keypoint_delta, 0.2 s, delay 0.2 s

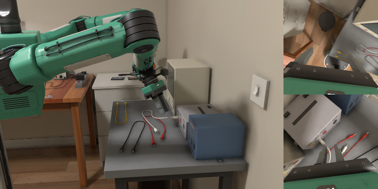R 85 388 998, 41 88 -26, -54 1 -84, 24. L -27 218 1420, 0 100 0, 33 0 -94, 110. Base. Camera 470, -1 30 95, 100 2 0

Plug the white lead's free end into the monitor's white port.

R495508505487500463467500480 L500500500500500500500500500 B500500500
